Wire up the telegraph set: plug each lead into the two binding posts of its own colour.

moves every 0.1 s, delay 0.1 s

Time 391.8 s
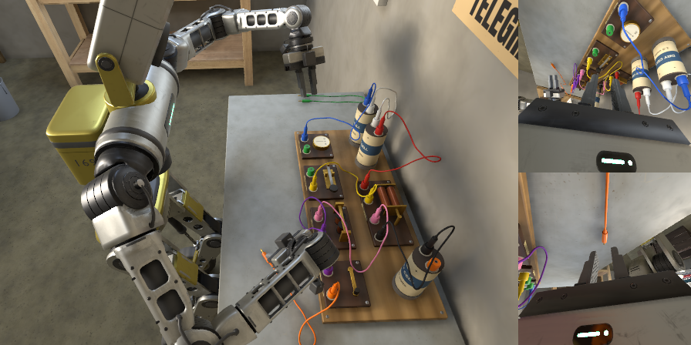C548 R508698353459582540430500429024e473658287 L537652460519587454592500539024e464623516

R497508501500506500500
R494516503500513500500
R492519503500515500500
R493518504500514500500
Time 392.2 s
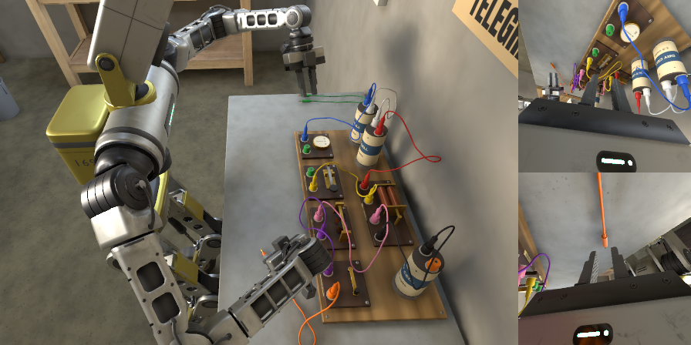C548 R506704354466582546420500440024e468659285 L537652460519587454592500539024e464623516

R494517505500509500500
R495516506
R497513504
R499509502
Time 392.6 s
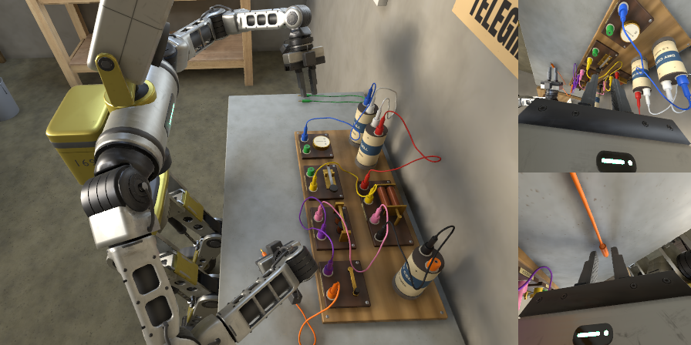C548 R504710356469582548415500447024e464661284 L537652460519587454592500539024e464623516

hold
R500501500
R500501500500500500476
hold
hold
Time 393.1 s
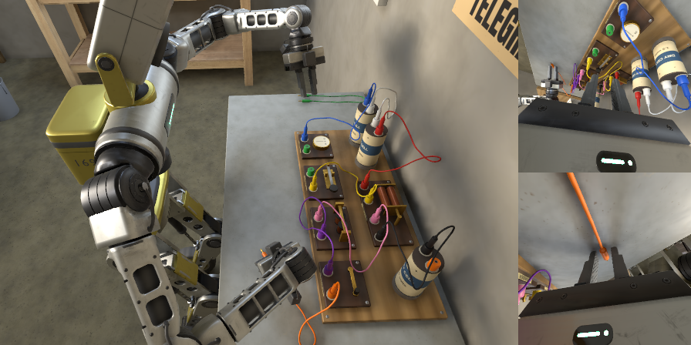C548 R504711356469582549415500447012e464661285 L537652460519587454592500539024e464623516

hold
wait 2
R501491500
R504479499500500499500
R509466497498498495500
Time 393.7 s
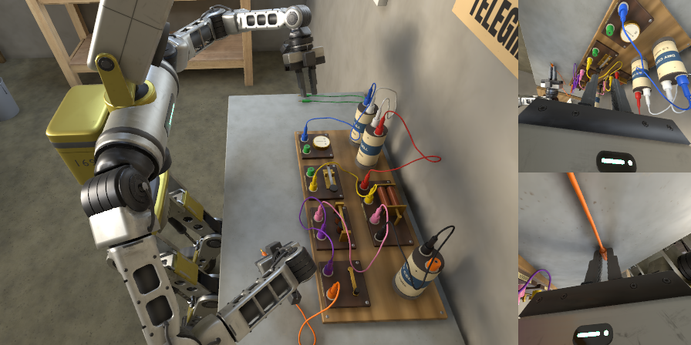C548 R504709356470582549415500447010e465660284 L537652460519587454592500539024e464623516

R515459495495495491500 L500499500
R525454493492491486500
R533452490490489482500
R539454489489489480500
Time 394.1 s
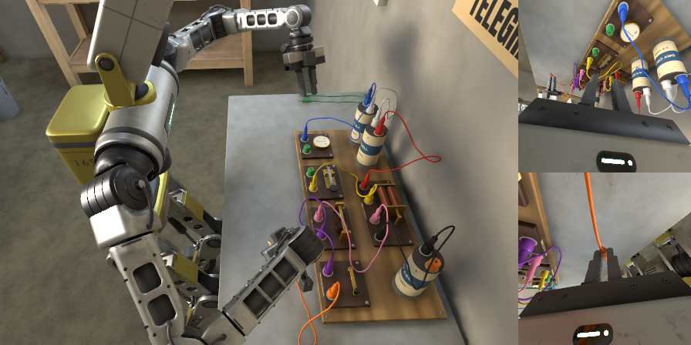C548 R513690354480590539422509438010e474653284 L537651460519587454592500539024e464623516

R544458487489488479500
R549463486488487478500
R551468485487487477500e523475505
R553472485487487476500 Le499496501
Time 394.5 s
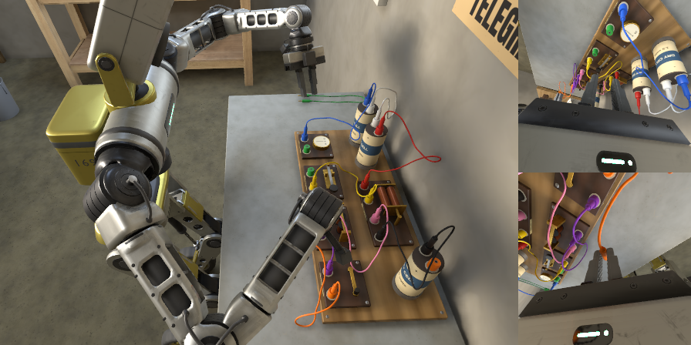C548 R533672348506598520440520423010e486643287 L537652460519587454592500539024e464623516

R555474484488487475500 L500500500
R556477484488486475500
R557478484487486475500
R557479484487486475500
